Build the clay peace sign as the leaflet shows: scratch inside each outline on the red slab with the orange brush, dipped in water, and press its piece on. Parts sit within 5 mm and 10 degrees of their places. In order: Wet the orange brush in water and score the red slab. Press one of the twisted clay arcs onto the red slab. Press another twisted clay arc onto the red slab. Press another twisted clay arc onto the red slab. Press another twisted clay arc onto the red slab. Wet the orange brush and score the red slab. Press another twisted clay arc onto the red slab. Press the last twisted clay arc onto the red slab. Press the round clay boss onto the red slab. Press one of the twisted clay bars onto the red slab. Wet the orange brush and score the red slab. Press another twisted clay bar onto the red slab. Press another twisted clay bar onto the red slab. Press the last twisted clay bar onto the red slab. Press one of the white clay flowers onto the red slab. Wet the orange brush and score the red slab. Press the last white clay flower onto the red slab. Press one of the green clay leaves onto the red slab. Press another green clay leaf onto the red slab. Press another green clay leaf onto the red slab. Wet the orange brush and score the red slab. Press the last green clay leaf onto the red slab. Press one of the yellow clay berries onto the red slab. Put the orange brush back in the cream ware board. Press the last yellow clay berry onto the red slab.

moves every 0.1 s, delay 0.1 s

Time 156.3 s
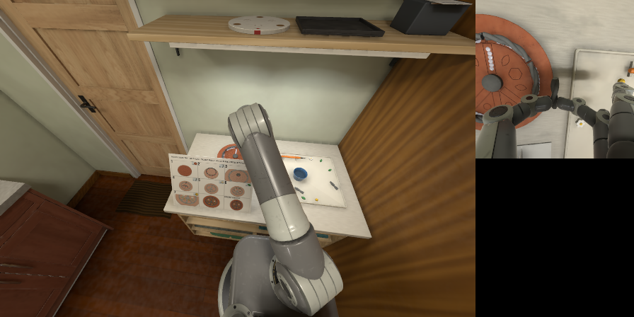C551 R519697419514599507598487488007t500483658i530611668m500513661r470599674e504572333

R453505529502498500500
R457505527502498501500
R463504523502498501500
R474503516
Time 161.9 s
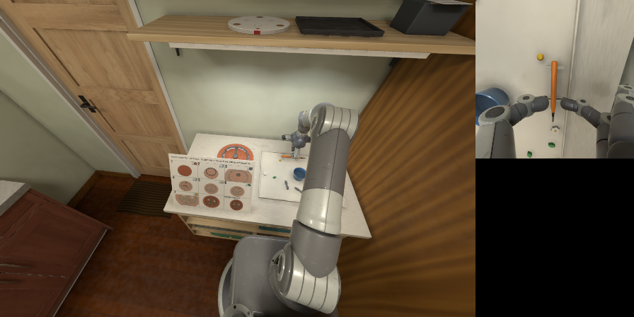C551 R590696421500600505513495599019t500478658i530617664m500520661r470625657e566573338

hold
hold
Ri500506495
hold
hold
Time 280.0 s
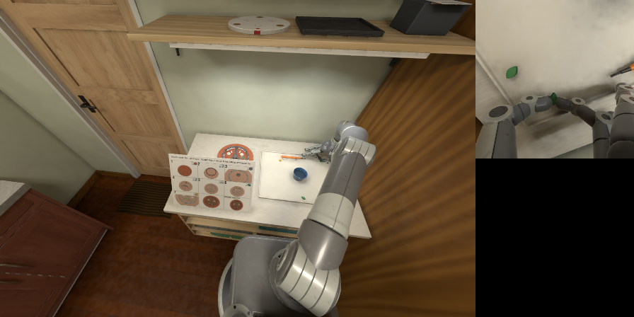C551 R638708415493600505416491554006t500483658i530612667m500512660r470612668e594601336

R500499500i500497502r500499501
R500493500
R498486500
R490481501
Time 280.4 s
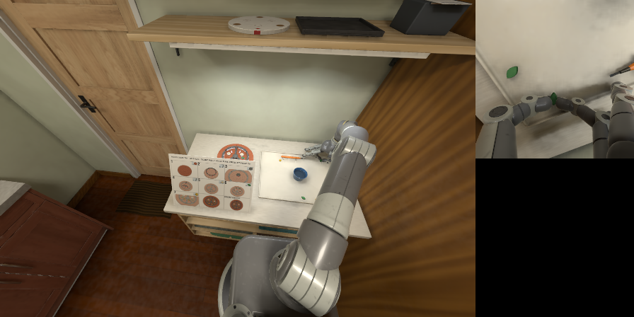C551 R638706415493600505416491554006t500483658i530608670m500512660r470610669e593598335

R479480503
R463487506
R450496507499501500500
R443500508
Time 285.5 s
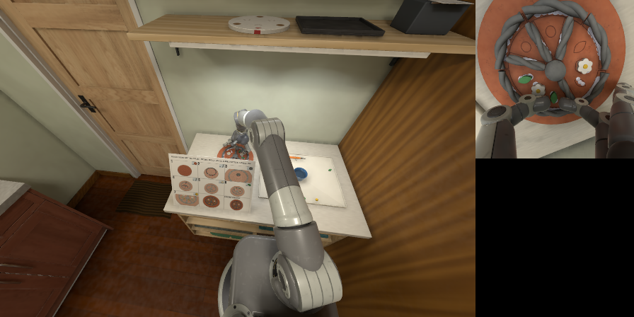C551 R503705435496600503420495560014t500480658i530614666m500518660r470615665e522589347

R494488504500500501500t500487501i500505496m500512500r500506495
R490489508501500502500t500481503i500509493m500519505r500506495
R488491509502500503500t500480511i500508493m500520514r500507494
R487491510502500503500t500482515i500505496
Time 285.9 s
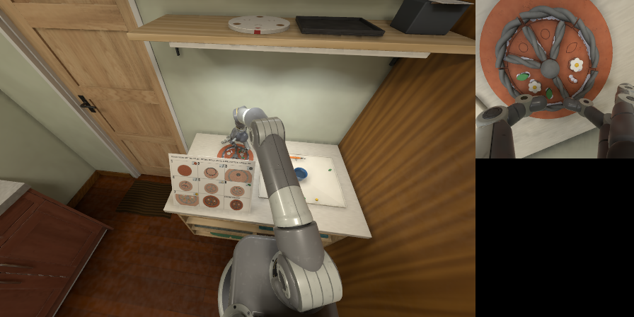C551 R500700438494600505420492560040t500468660i530619662m500532663r470620661e522588347

R487492510502500503500i500504496m500510511r500503497
R487494509502500503500r500502498
R490498506502500502500
R494502504
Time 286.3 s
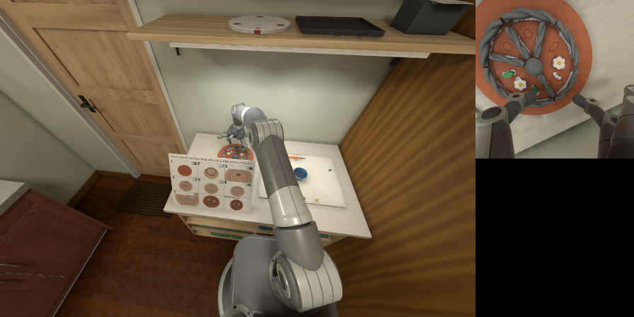C551 R494697442490599507421487560069t500453675i530624658m500545677r470624658e521591347

R498506502
R500508501t500500499
Rt500499500
hold
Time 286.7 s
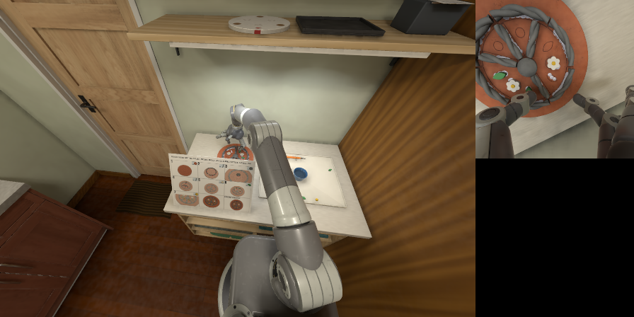C551 R493699443489599508421487559069t500453674i530624657m500545677r470624657e521593348

hold
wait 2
R501495500t500498501
R502489499500501501500t500502495m500496494
R509489497500506501500t500508489m500488483
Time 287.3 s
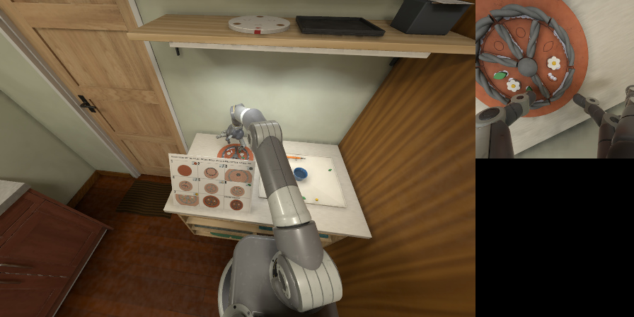C551 R494697442489599508421486560069t500452674i530624657m500544676r470624657e521591347

R518493495500512500500t500512484e501482494
R529498491500520500500t500511487m500490489
R538500488500527500500t500508492m500491497
R548500485499533499500m500489499
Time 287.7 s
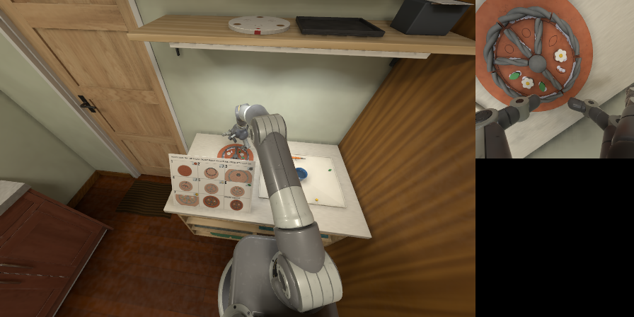C551 R506696439492599511442486580041t500466659i530624657m500531660r470624657e523581344

R552500484499536499500t500503500m500488500
R552500484499536500500t500503501m500495500
R553501484499536500500t500505501m500496500
R553501484499536499500t500507501
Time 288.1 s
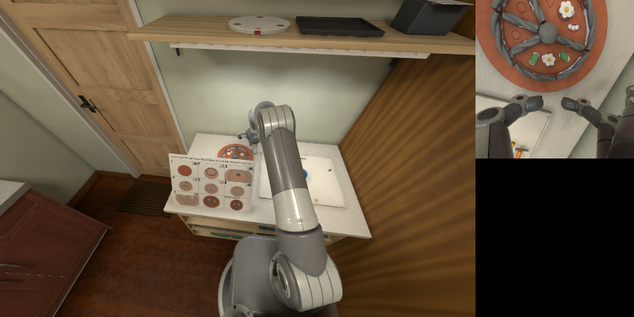C551 R529696432498599513493487599028t500470657i530624657m500521660r470624657e526573341

R553501484499536499500
R552500484499536500500t500504500m500499500
R553500484500537500500t500504500
R553501484499537499500t500499500
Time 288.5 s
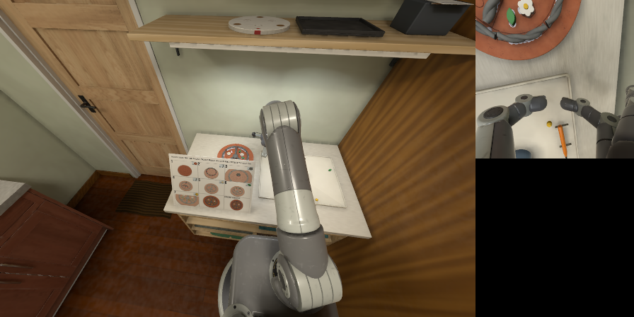C551 R552696424505599511548488587021t500475658i530624657m500519660r470624657e528570339

R552501485499536500500t500502499i500498502m500494498r500498502
R552501485499536500500t500503500i500501500m500499500r500500499
R553501484499536500500t500503498i500499501m500496498r500498501e505509506
R553501484500536500500t500502500i500501500m500503501r500501499
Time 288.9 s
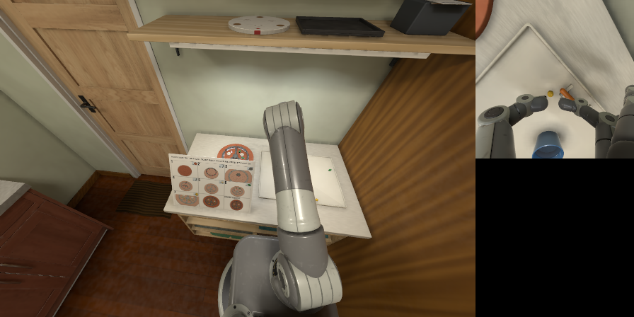C551 R576697417509599505587489547016t500478658i530625657m500517659r470623658e531572341

R552501485500536500500t500501500
R553500485500536500500
R553501485500536500500
R554501484499536500500
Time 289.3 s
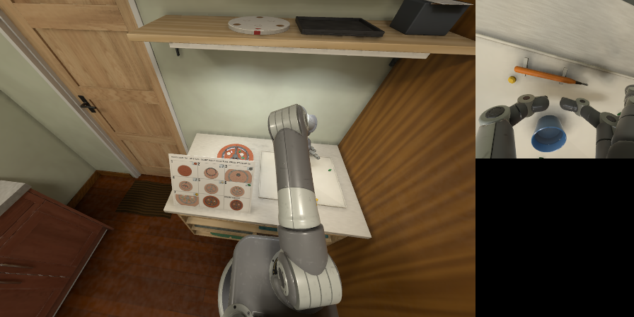C551 R599697410510599500599490493017t500478658i530624657m500519660r470625657e538578344

R553501485500536500500
R553501485500536500500
R553501484500536500500
R553501484501536500500
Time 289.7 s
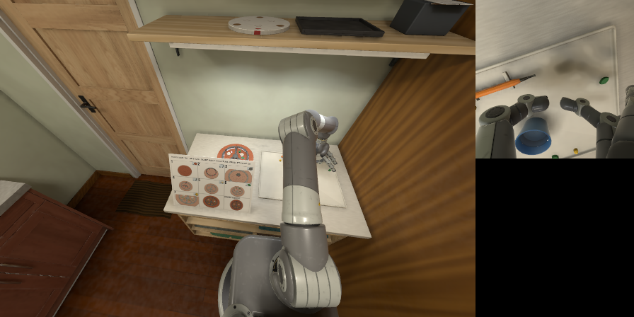C551 R623698403508600494580490441017t500478658i530625657m500519660r470625657e550587348

R552501484501535500500
R546500486501531500500
R538501489500525500500
R526500493500517500500
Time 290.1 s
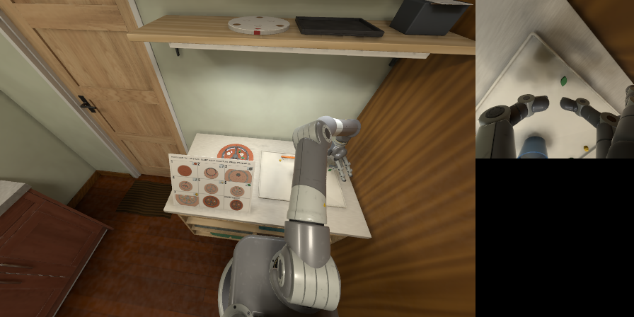C551 R643698397504600492543491410017t500478658i530625657m500519660r470625657e565596348

R515501495501510500500
R507500498501505499500
hold
hold
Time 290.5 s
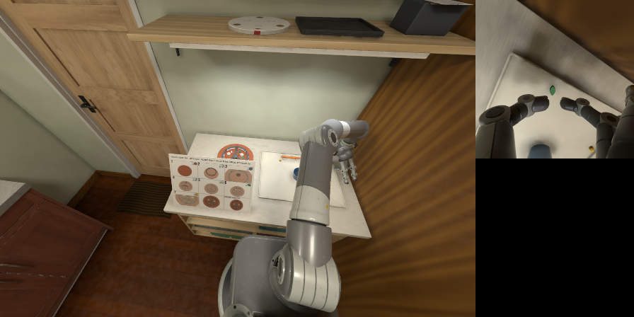C551 R647698395503600492534491406017t500478658i530625657m500519660r470625657e568598347

hold
hold
R499505500500502500500
R499511500500504500500
R500518500500504500500
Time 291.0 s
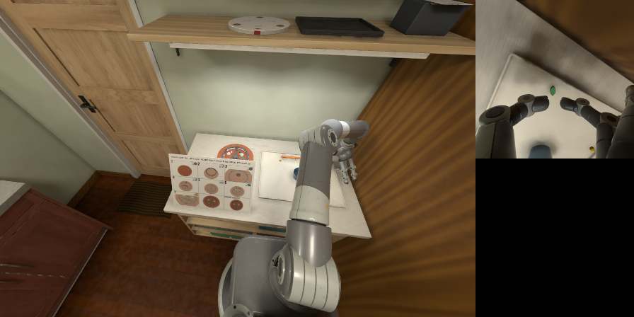C551 R647700395503600492532491406017t500478658i530625657m500519660r470625657e568599348

R500521500500503500500
R500517499500502500500
R500509500
R500503500
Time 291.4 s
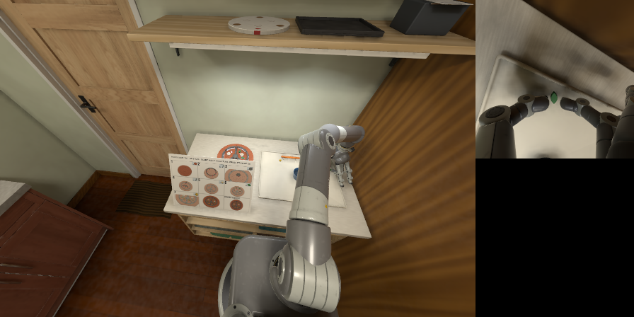C551 R647707395503600492528491404017t500478658i530625657m500519660r470625657e569604348

hold
hold
Rt500504500m500496500
Rt500505500m500495500
Rt500505500m500495500
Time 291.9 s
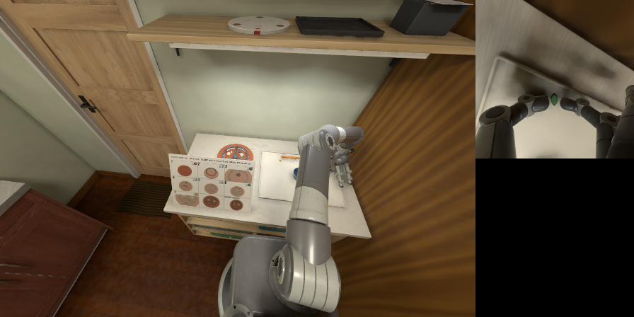C551 R647708395503600492528491404015t500480658i530625657m500518660r470625657e569604348

Rt500504500m500495500
Rt500503500m500495500
Rt500503500m500495500
Rt500499500m500499500
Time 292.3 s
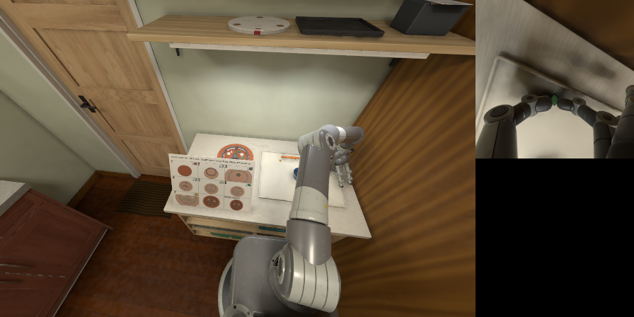C551 R647708395503600492528491404006t500484658i530625657m500513661r470625657e569604348

Rt500501498i500498502m500496497r500497502
Rt500502497i500493506m500495496r500493506
Rt500502498r500493506
Rt500504498i500492506r500492506
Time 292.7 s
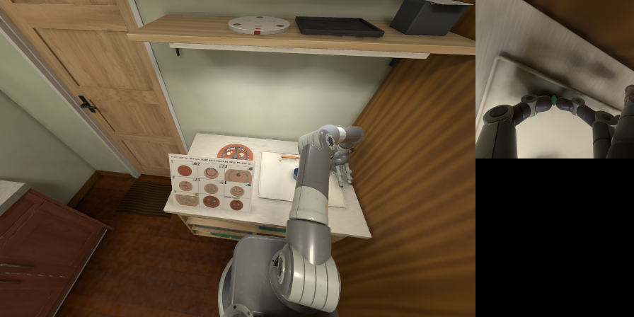C551 R647708395503600492528491404006t500483658i530621660m500512660r470621660e569604348

Ri500492506m500495498r500492506
Ri500492506r500492506
Ri500492505r500492505
Ri500492505r500492505
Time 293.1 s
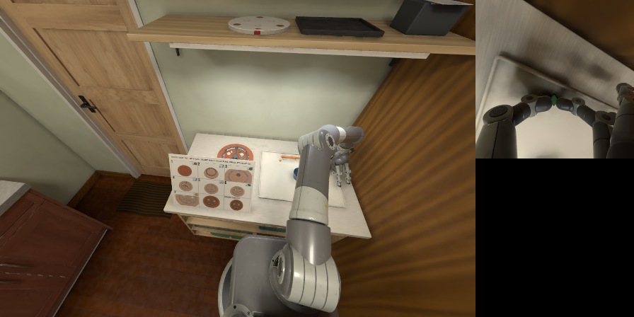C551 R647708395503600492528491404006t500483658i530612667m500512660r470612667e569604348

Ri500492505r500493504
Ri500492504r500493504
hold
R499500499
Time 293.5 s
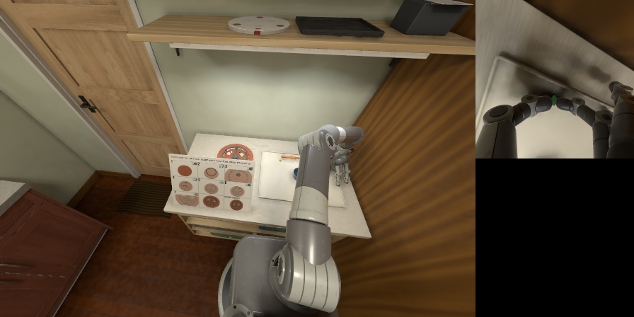C551 R647708395503600492528491404006t500484658i530602672m500512660r470603672e569604348

hold
hold
hold
R500494500
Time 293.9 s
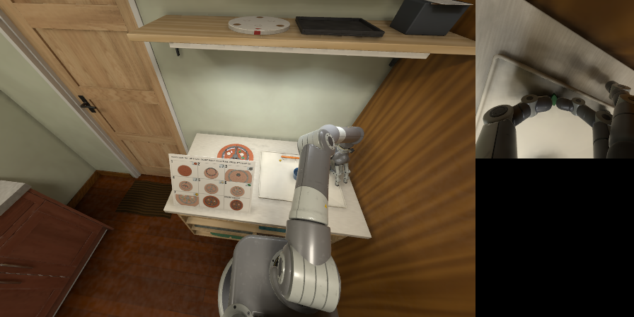C551 R646708395503600492528491404006t500484658i530600673m500512660r470601673e569603348

R499487500
R493481502500497500500
R486479504500492501500e486485500
R473486507500486501500
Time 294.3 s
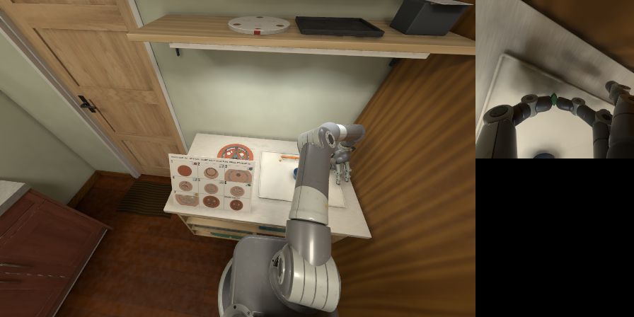C551 R644702396503600492532492406006t500484658i530600673m500512660r470601673e565598348

R461495510500480500500
R451500512500476500500
R447500513500474500500
R446499513500473500500
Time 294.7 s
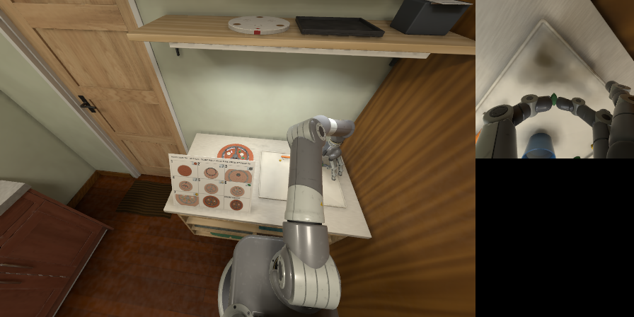C551 R626699400505600494560492420006t500484658i530600673m500512660r470601673e550589348

R446499513500472501500
R445500514500472501500
R446500514500473501500
R445500514499473501500
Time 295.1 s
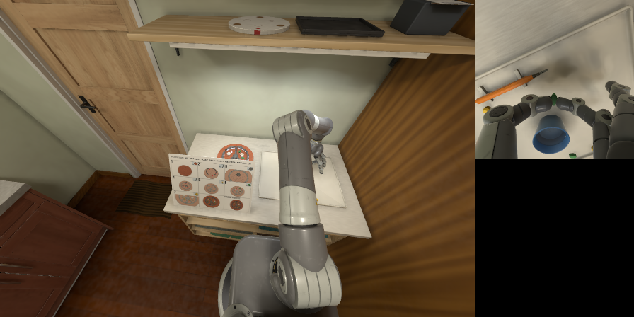C551 R602699407506600497588493453006t500484658i530600673m500512660r470601673e537581346

R446500513499473501500
R446500514500474501500
R446500513500477501500e475494493
R445500513500480501500
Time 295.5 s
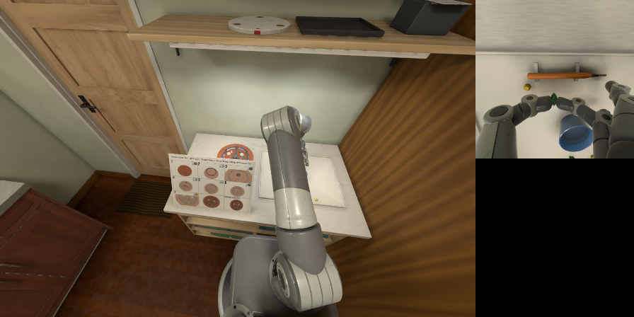C551 R578699413506600499599494492006t500484658i530600673m500512660r470601673e527577343

R446500514500483501500
R446500514500486500500
R446500514500488500500
R445500514500490501500
